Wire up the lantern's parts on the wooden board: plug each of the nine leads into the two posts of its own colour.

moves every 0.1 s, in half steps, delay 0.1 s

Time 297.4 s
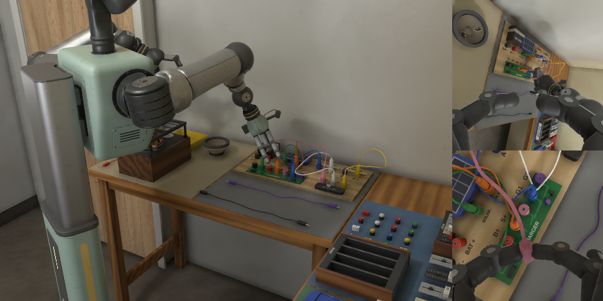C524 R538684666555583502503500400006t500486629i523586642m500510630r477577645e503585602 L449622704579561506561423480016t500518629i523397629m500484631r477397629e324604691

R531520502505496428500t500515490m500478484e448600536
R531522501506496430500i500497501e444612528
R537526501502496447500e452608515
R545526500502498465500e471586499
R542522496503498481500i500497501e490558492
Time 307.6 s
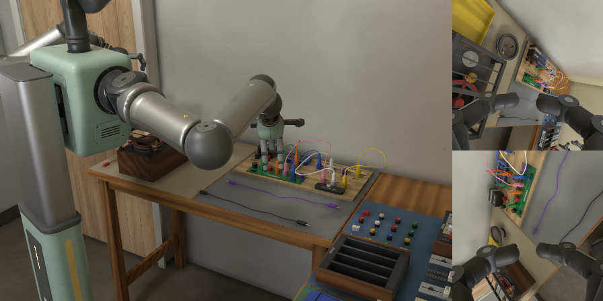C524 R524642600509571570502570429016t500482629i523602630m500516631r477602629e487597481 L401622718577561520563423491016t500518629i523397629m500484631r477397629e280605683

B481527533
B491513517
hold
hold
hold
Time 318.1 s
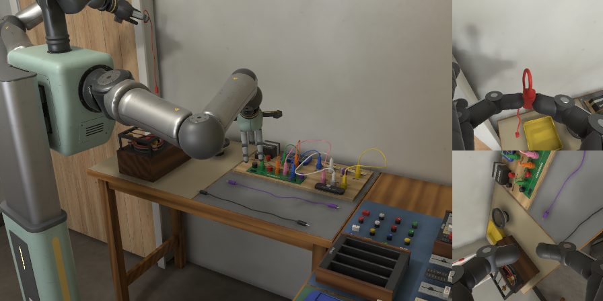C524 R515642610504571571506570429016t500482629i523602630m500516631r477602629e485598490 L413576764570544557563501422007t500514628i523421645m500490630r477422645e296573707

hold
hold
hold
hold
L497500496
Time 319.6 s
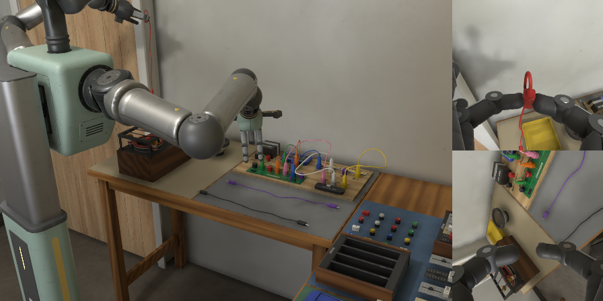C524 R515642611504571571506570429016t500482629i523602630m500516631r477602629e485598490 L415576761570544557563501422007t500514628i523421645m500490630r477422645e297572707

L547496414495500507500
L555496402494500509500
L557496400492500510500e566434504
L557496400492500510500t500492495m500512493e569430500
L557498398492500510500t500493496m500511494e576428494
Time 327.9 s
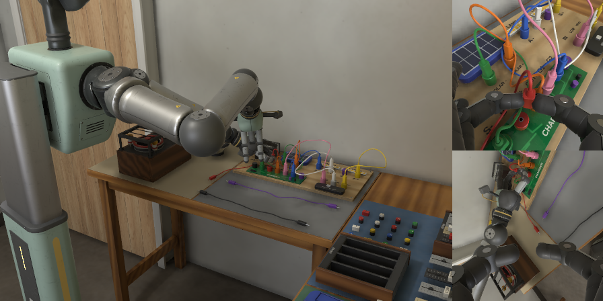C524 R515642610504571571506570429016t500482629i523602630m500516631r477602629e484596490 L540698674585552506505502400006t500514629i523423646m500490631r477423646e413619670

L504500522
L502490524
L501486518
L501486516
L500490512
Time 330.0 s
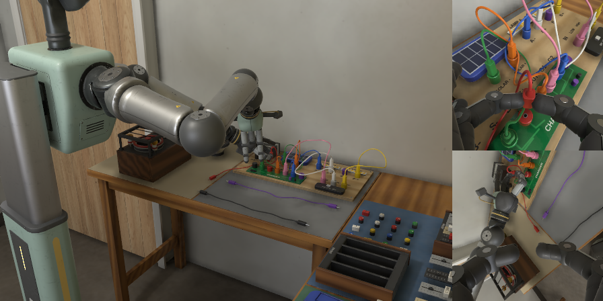C524 R515642610504571571506570429016t500482629i523602630m500516631r477602629e484596490 L537696675585553505505502400006t500513629i523423645m500490631r477422645e412615676

L494518499
L496524501
L496526501
L494518501t500489493m500517489
Lt500487492m500520486
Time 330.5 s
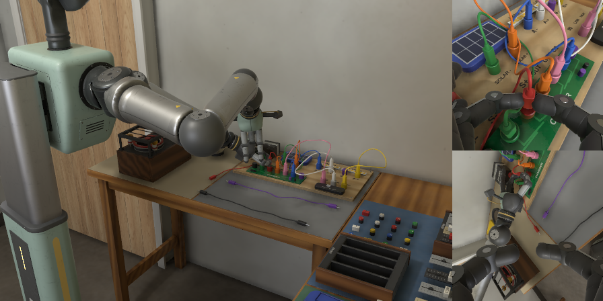C524 R515642610504571571506570429016t500482629i523602630m500516631r477602629e484596490 L537702675585552506505503400006t500513628i523423645m500490631r477422645e412621672

Lt500485491m500523484
Lt500484489m500526481
Lt500483489i500499500m500526480
L496502503t500487492i500493497m500520486r500494497
L498498502t500496497i500483491m500507495r500486492
L502496502t500502500i500482489m500497499r500481489
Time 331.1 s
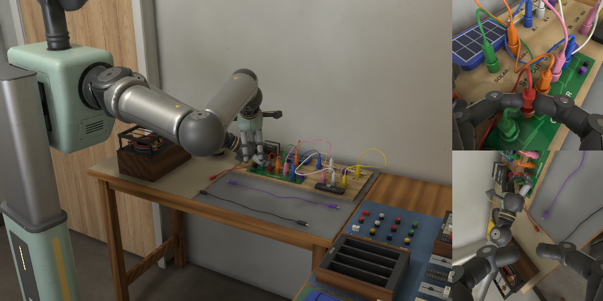C524 R515642610504571571506570429016t500482629i523602630m500516631r477602629e484596490 L537702675585552506505503400006t500513629i523419643m500490631r477419643e412620672

L504496501t500503500i500484489m500496500r500479486
Lt500503501i500489491m500496501r500479485
hold
Lr500480483
Lr500483484
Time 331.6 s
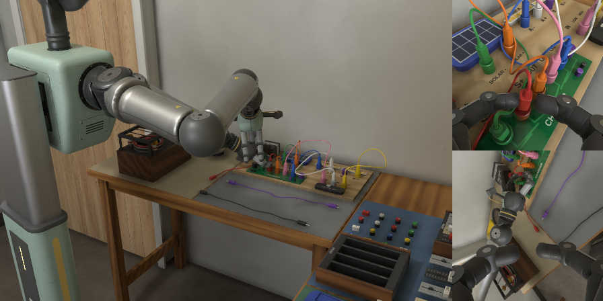C524 R515642610504571571506570429016t500482629i523602630m500516631r477602629e484596490 L538702675585553506506503400014t500516629i523398630m500484631r477401633e412621671

Lm500501500r500496496
Lr500499499
L495494497t500499500r500501501
Lr500501501
L496496499
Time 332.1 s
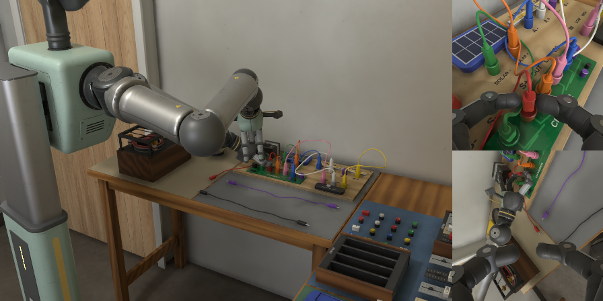C524 R515642610504571571506570429016t500482629i523602630m500516631r477602629e484596490 L538702675585552506505503400014t500516629i523398629m500485631r477397628e412621671

hold
Lr500501500
hold
L496498499t500497500m500504500
L496500499t500495500m500505500
L496502499m500505500
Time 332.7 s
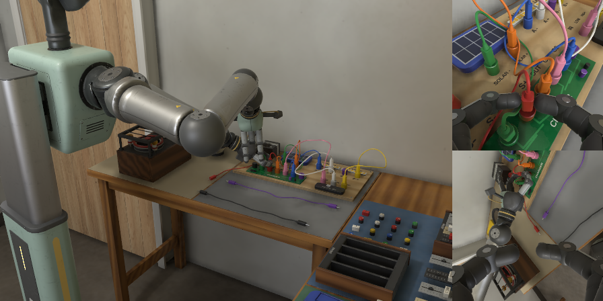C524 R515642610504571571506570429016t500482629i523602630m500516631r477602629e484596490 L538702675585552506505503400009t500514629i523398629m500487631r477402633e412621671

L496502499t500497498i500501501m500506497
L494508499t500491493i500502502m500518488r500498499
L492520499t500484488i500505504m500527478r500501501
L489526498t500482487i500506505m500528477r500505504
L487530498t500481487i500506505m500529477r500507506
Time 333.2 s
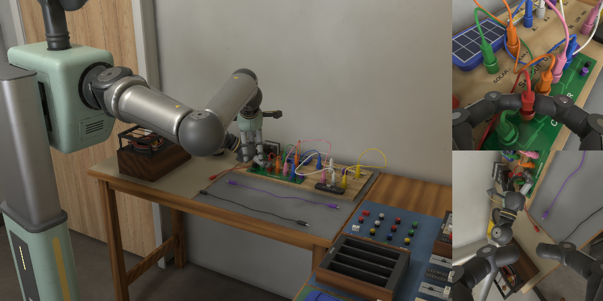C524 R515642610504571571506570429016t500482629i523602630m500516631r477602629e484596490 L537704675585552506505503400007t500513628i523402632m500489629r477402633e412623669

L490524500i500506505r500508506
Li500507505
Li500507504r500506504
Li500507504
L490524500i500507504
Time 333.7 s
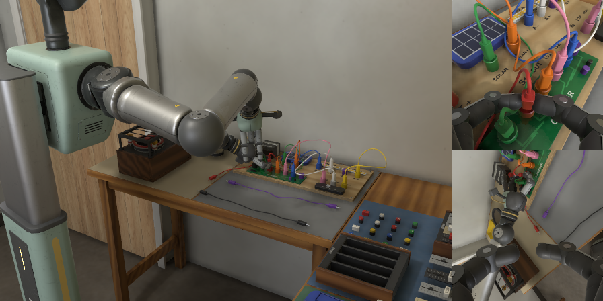C524 R515642610504571571506570429016t500482629i523602630m500516631r477602629e485596490 L537704675585551507506503400007t500513628i523412639m500489629r477409638e412624668

L489526498i500507504
L491526498
L493526497i500506503
L493526495
hold
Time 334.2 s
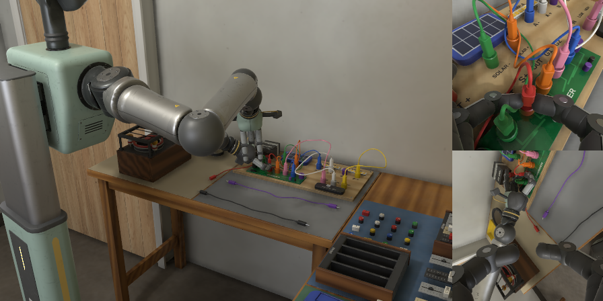C524 R515642610504571571506570429016t500482629i523602630m500516631r477602629e485596490 L537705675585552508507504400007t500513628i523420644m500489629r477411640e412625667

L491520494
L490520492
L492520491
hold
hold
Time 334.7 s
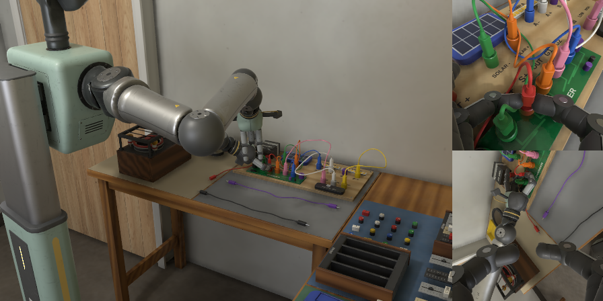C524 R515642610504571571506570429016t500482629i523602630m500516631r477602629e485596490 L537705675585552508507504400007t500513628i523421644m500489629r477411640e412625667

hold
L493508497t500483488i500499500m500527480r500499499
L496498501t500491494i500490495m500516490r500495497
L496496501t500501499i500482490m500501499r500491494
L496494501t500505501i500483489m500495501r500488490
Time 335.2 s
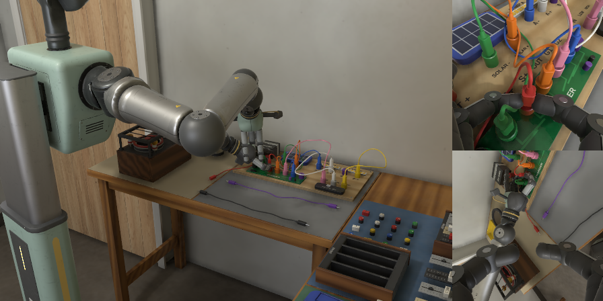C524 R516643610504571571506570429016t500482629i523602630m500516631r477602629e485596490 L537705675585553507506503400007t500513628i523412640m500489630r477409639e412624669

L496490501t500505501i500488491r500487489
L498480500500502498500t500505500i500496496m500495501r500492493
L500460498t500502500r500495496
L500444498m500499500
L498460500m500501500
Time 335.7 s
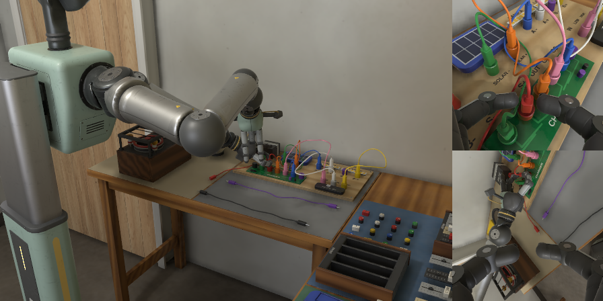C524 R515642610504571571506570429016t500482629i523602630m500516631r477602629e484596490 L538698675585552506505503400018t500518629i523405636m500483631r477396628e412617674

Li500495496r500501501
hold
hold
Li500496496
L496496501i500496497
Lt500497500m500503500
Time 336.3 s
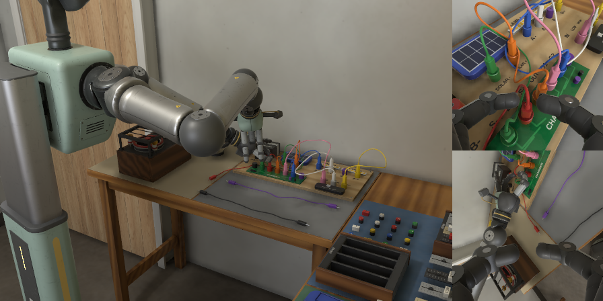C524 R515642610504571571506570429016t500482629i523602630m500516631r477602629e484596490 L538697675585552506505503400017t500518629i523401632m500484630r477397629e412615675

L496498501t500495500m500505500
hold
Lt500496500m500505500
Lt500496500m500505500
Lm500505500
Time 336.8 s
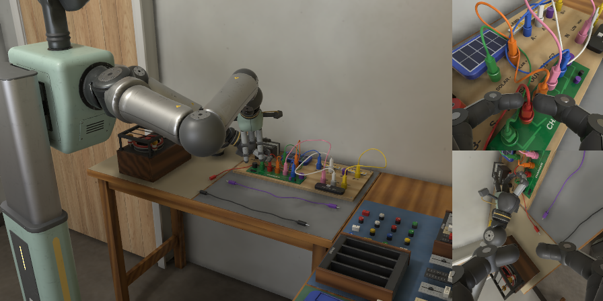C524 R515642610504571571506570429016t500482629i523602630m500516631r477602629e484596490 L538697675585552506505503400006t500513629i523398629m500490631r477397629e412615675

Lt500496500m500505500
Lt500496500m500505500
Lt500496500m500505500
Lt500495499m500506499
Lt500499499m500502499
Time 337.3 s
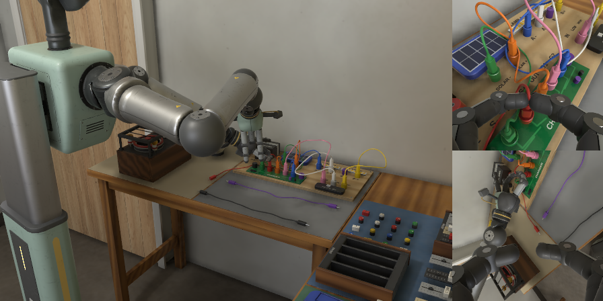C524 R515642610504571571506570429016t500482629i523602630m500516631r477602629e484596490 L538696675585552506505503400000t500510630i523397629m500494632r477397629e412615675

Lt500491494i500503502m500513491r500502501
Lt500484488i500506505m500524481r500504504
Lt500480483i500506505m500530472r500506505
Lt500482486i500506505m500527476r500506505
L496498499t500486489i500506505m500522482r500506505
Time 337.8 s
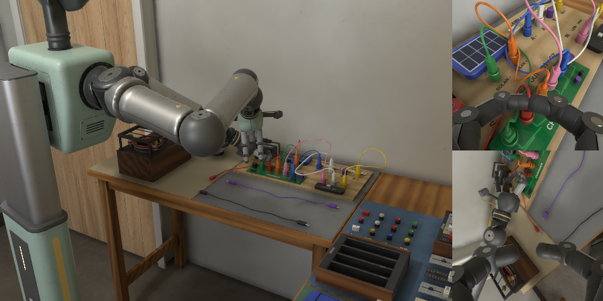C524 R515643610504571571506570429016t500482629i523602630m500516631r477602629e484596490 L538697675585552506505503400000t500508628i523404634m500497630r477403634e412615675

L496500499t500489492i500507505m500518487r500506505
Lt500491494i500507504m500515490r500507505
L496506499i500507504r500506504
L496516499i500507504m500514491
L492526499t500493496i500506503m500511494
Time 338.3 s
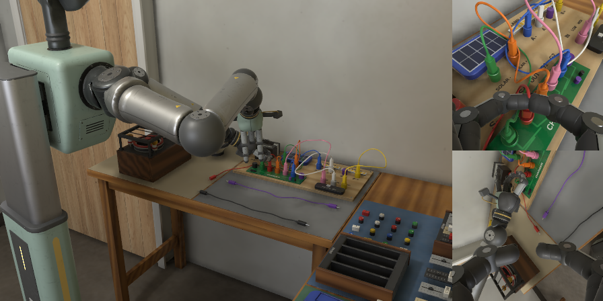C524 R515642610504571571506570429016t500482629i523602630m500516631r477602629e484596490 L538697675585552506505503400000t500508628i523414641m500496630r477411640e412617674

L489536498t500496498i500501500m500507497r500499499
L489538498t500497499i500494497m500505498r500496497
L487540498i500491495
Li500491495r500495496
Li500494496r500496497
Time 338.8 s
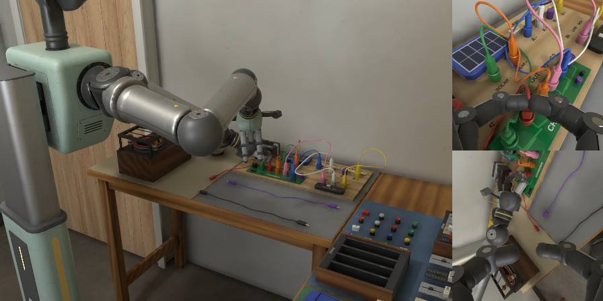C524 R515642610505570571506571429016t500482629i523602630m500516631r477602629e485596490 L538697675586551506505503400000t500508628i523408638m500496629r477408637e413619672

L485538497i500496497m500506499r500496497
Li500496496
hold
L487528498
L494506499
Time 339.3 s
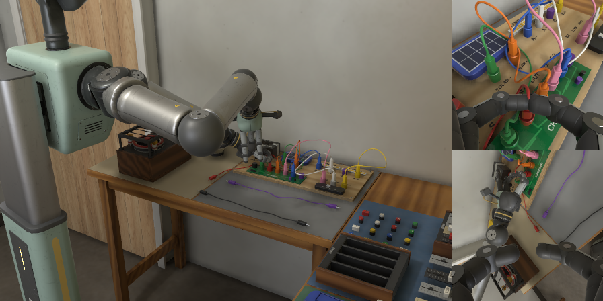C524 R515642610504571571506570429016t500482629i523602630m500516631r477602629e485596490 L538697675586551506505503400000t500508628i523406637m500496629r477404635e413618673

L496498501
L496496501
L496498499
L496498499
hold
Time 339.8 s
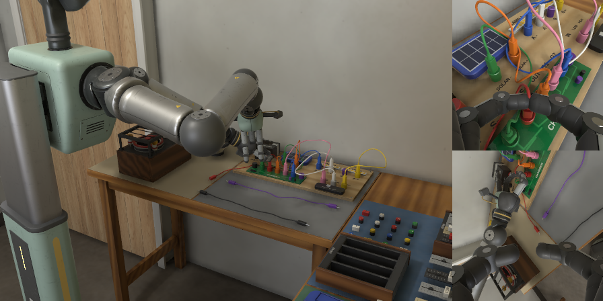C524 R515642610504571571506570429016t500482629i523602630m500516631r477602629e484596490 L538697676585552506505503400000t500509629i523406637m500496631r477404635e412616674

Lt500497498i500494495m500504497r500499499
L496496501t500502499m500498499r500496497
L496494503t500507500i500494495m500490500r500494495
Lt500508500i500496497m500488500r500494495
L490490500t500508500i500496496m500489500
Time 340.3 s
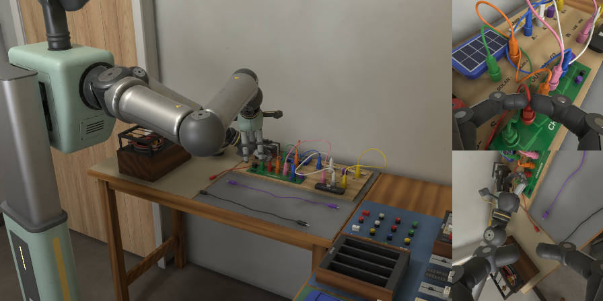C524 R515642610504571571506570429016t500482629i523602630m500516631r477602629e484596490 L538697676585552506505503400007t500514629i523403634m500489630r477399631e412616675

L477482498m500495500
L457468498t500502500i500496496
L436452495i500494495
L428442493499500506500
L433438490496502523500
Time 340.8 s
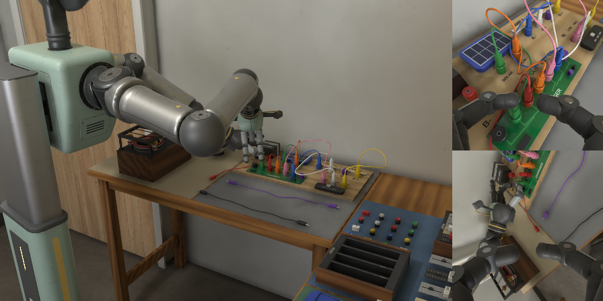C524 R515642611504571571506570429016t500482629i523602630m500516631r477602629e484596490 L525688675584554506506503400017t500518629i523400632m500484630r477398629e406601689

L448434483497502537500
L460432481496502547500
L465430476496500535500
L469422473499498506500
L473426474502500479500e467470530
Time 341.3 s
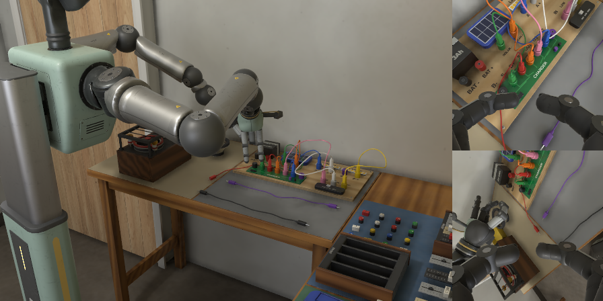C524 R516643610504571571506571429016t500482629i523602630m500516631r477602629e484596490 L514670670568573505505502400017t500518629i523397629m500484630r477397629e403578692

L480440479503500463500e459496540
L485460486501500463500e471508530
L490474490501500471500
L495486493501500484500
L497492494501500492500
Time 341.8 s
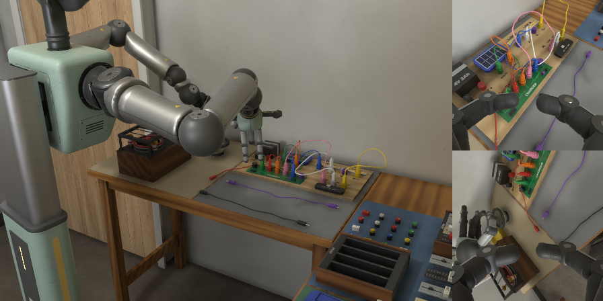C524 R515642610504571571506570429016t500482629i523602630m500516631r477602629e484596490 L511659666585553506505503400017t500518629i523397629m500484630r477397629e396578699

hold
hold
hold
hold
hold
L498500502
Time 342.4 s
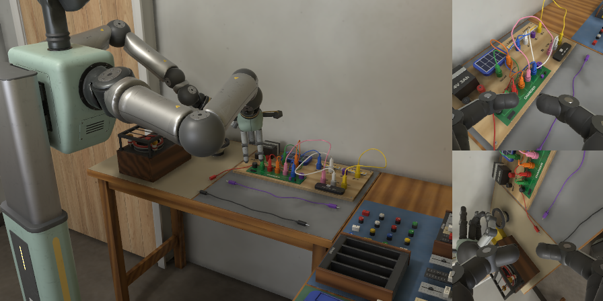C524 R515642610504571571506570429016t500482629i523602630m500516631r477602629e484596490 L511659666585552506505503400017t500518629i523397629m500484630r477397629e396578699

hold
L496500503
hold
hold
B501499499
